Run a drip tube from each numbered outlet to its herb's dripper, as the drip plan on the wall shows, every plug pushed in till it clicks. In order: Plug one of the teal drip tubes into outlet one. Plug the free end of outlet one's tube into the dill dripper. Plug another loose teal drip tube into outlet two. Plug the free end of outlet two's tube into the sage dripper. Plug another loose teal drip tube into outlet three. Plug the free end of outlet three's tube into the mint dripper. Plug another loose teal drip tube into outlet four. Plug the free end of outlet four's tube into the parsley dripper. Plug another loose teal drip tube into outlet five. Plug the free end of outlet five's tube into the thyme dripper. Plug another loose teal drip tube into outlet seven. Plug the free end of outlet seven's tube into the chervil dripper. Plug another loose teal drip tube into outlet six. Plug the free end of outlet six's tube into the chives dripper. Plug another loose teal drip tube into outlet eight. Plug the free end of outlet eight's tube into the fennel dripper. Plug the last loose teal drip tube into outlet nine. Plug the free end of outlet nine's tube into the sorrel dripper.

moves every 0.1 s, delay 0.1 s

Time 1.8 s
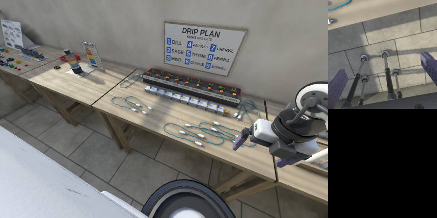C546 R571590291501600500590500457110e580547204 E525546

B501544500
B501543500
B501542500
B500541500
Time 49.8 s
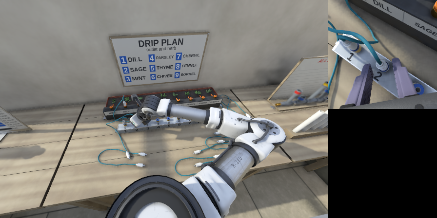C546 R462626354455583533559500581030e572576301 E491546

R510477490498500499500
R508468479492501490500e494464506
R502467470485501479528
R495476463480500472500
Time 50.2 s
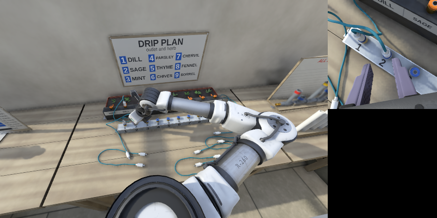C546 R465616347464589526559500580030e572569300 E491546

R492487461477501469500
R492496461476501468500e436471549
R492500462476501468500e433490547
R492505463476501468500e430498542
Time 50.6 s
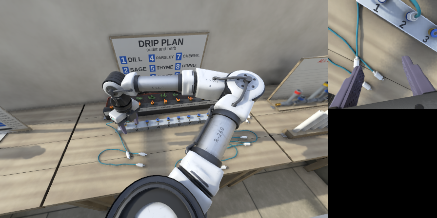C546 R462612331507600495561500579058e550548319 E491546

R491510464476501468500e427496534
R491519466476501469500e428507529
R492527470477502471500e435524525
R495529480483501479500e452523516
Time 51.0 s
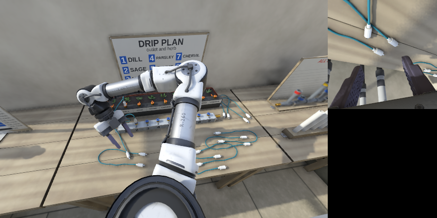C546 R459618317548578461562500578058e520548334 E491546

R498525490491500488500e471516508
R500514497497500495500e488510504
R500506499e498503501
R500502500500500501500
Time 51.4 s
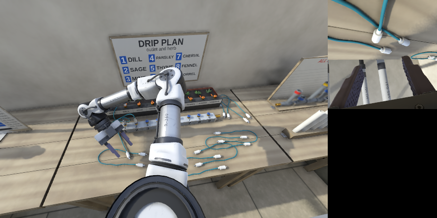C546 R458626312560564452563499578058e506556339 E491546

hold
R500500500500502501460
R499504500502511502500
R498508500504519503500
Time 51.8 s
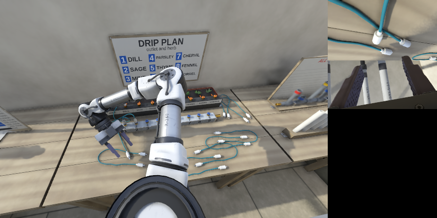C546 R458627312558565450565500576058e506555338 E491546

R499510500503515503500
R501511500501508502500
R501515501502510501500
R500519501503515502500
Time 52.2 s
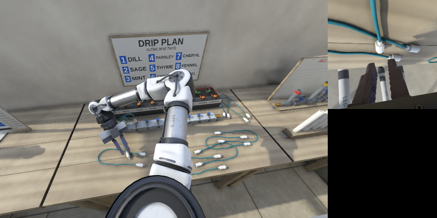C546 R458631312545568442579500561018e513557338 E491546

R500517500502511502500
R500511500501504501482e502502500
R500505500
hold
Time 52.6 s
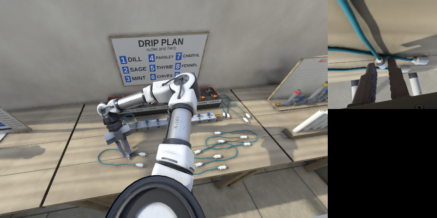C546 R458637312536571439586500551018e518560337 E491546

hold
hold
hold
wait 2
R500487502502501501500
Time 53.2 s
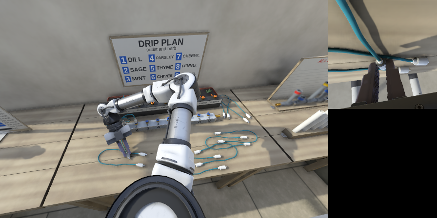C546 R458638313536571439586500551012e517560337 E491546

R501472506505501503500
R502461515512503507500
R503457524518505510500
R504456532523507512500e541472475
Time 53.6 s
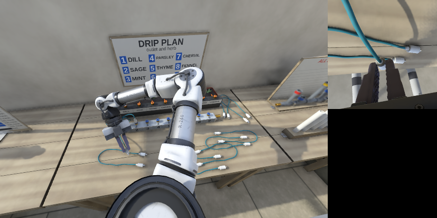C546 R458628316531578445587500549012e523552334 E491546

R504458537527508513500e545491476
R505463543531508514500e544499476
R505468549534509514500e541501476
R505477555536510514500e534499476
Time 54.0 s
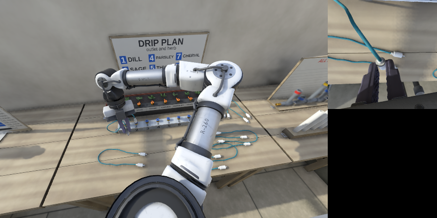C546 R460609331510597478592500539012e540544324 E491546

R506486560537510513500
R506494564536509511500
R506499565535509509500
R505504562532508507500
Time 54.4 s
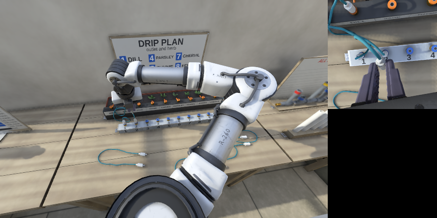C546 R462602356492595531597500526012e553544314 E491546

R505509556528506506500
R503517535519504504500e503519506
R501523513510503502500e502520507
R500518502
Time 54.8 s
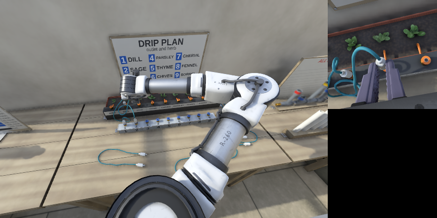C546 R464605378489575565599500517012e555548314 E491546

R500508500501500500500
hold
hold
R501504498
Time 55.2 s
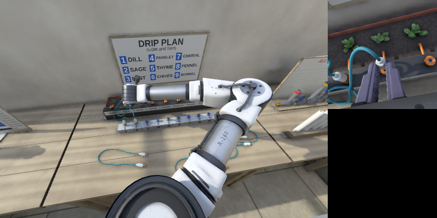C546 R464610379489573568599500516012e556551315 E491546

R501506497
R501507498
R500508499
R500512500
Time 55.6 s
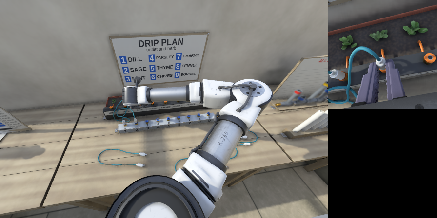C546 R465612378489573568599500516012e556552315 E491546

R500516500
R500520500
R500524501
R500524501
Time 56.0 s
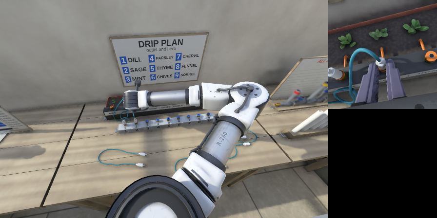C546 R464614378488570570599500516012e556555317 E491546

R501519500
R501509499
R501501499
R500499499
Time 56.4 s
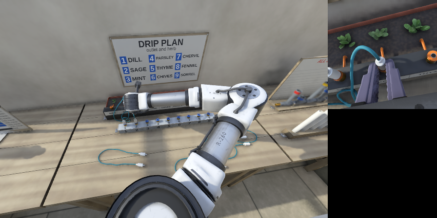C546 R464615378488570571599500516012e556555317 E491546

R500498499
hold
hold
R500498499500500500518
hold
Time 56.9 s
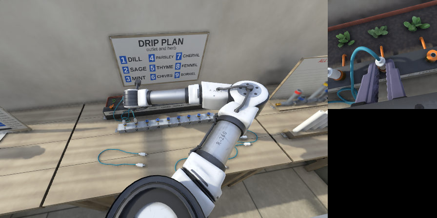C546 R465615378489573568599500516012e556554316 E491546

hold
hold
hold
R501500500
hold
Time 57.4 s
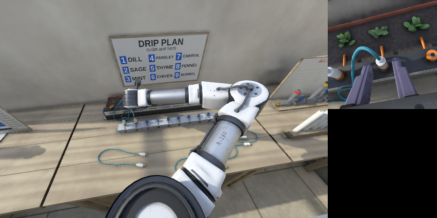C546 R464615378489573568599500516030e556554316 E491546

hold
hold
R501489490
R503477478498499499500
R506468466489492497500e513475477
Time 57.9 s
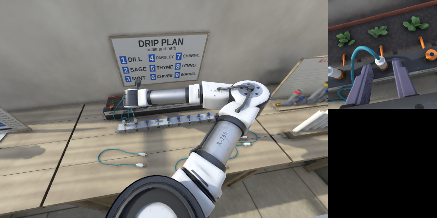C546 R465613376489573568599500516030e556552315 E491546

R506467457480484495500e514476473
R506476449473478492500e511482478
R506487444469475488500e502490492
R506494445469474484500e493507512
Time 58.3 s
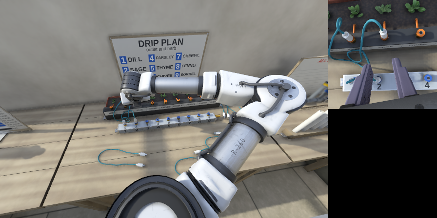C546 R467601359484588545594499535030e561543305 E491546

R505499448470473482500e483512525
R506504451471473479500e473502529
R506508452474474476500
R506513454477474473500
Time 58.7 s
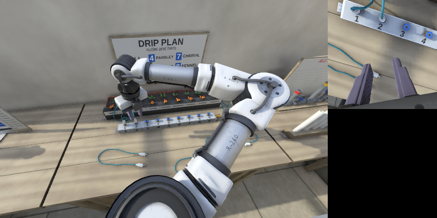C546 R470600337501600500574499567030e555544312 E491546

R506518456479474471500
R506524457482474469500
R505529458486474469500e430503533
R504534461490476470500e423506529
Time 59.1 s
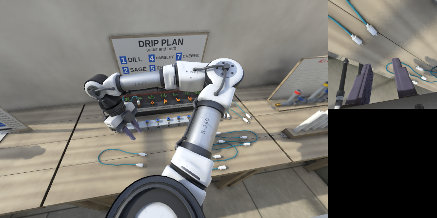C546 R473608318545587479543499590030e534543327 E491546

R504536465493479473500e423517525
R503534475496485481500e441524518
R501528486498492489500e460517509
R500516495499497496500e480505502
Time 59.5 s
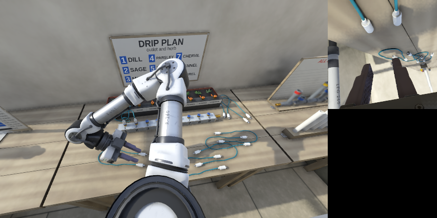C546 R474622303579560490513499599030e504549337 E491546

R500505499
hold
R500500500
R500502499
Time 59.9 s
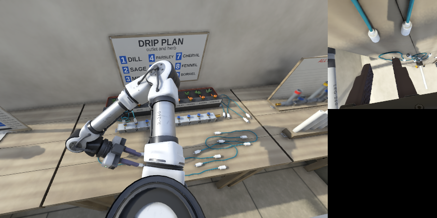C546 R474626302582557492510500599030e499550338 E491546

R500510499
R500520498
R500525498e487508502
R500524498e484500500
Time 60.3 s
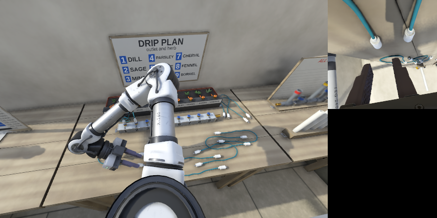C546 R475630302581557491510500599030e498553338 E491546

R500517500e487499499
R500511500e496503501
hold
hold
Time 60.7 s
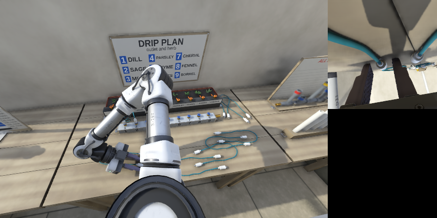C546 R475638301582557491510500599030e493554339 E491546

R500502500500500500470
hold
hold
hold
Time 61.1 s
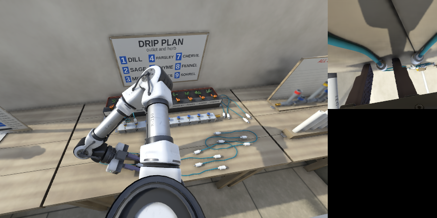C546 R475638301582557491510500599030e493555339 E491546

hold
hold
hold
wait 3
R500487502501502505500
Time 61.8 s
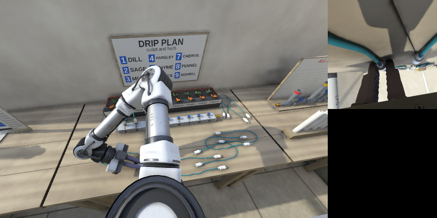C546 R475638301582557491510500599012e493555339 E491546

R501472506502505510500
R502462515503510519500
R502460524505514527500
R503466533508517532500
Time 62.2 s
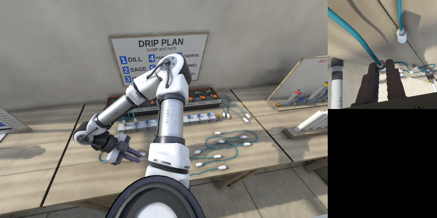C546 R475626306567573486521500598012e507544335 E491546

R503474538510517533500e596504461
R503483542513518533500e593537463
R503490546516520534500e582544458
R502495549520520534500
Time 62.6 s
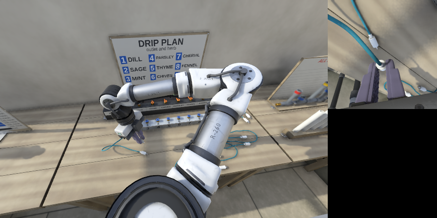C546 R476616322521597489546500589012e547543319 E491546

R502498551523520533500
R502503555525520531500e545537452
R502506559526519529500e535539457
R502512549521515522500
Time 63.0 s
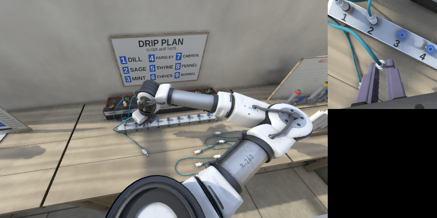C546 R477616345477594523570499572012e572559299 E491546

R501518531514509513500
R499516515507504505500
R498509505
hold
